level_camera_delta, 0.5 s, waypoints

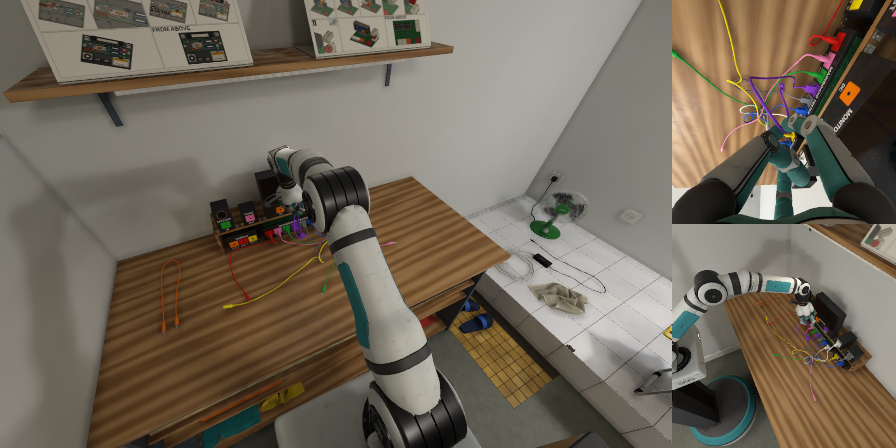R -152 643 766, 5 98 20, 23 -21 95, 52, tips 0 28 100, 8 -2 146, 21 30 146, -22 30 147, -8 -1 146. Base. Camera 866, 0 68 73, 100 0 0

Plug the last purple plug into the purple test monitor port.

R419494441500500500500t500500500i495501497m500500500r500500500l506500497 B500500500
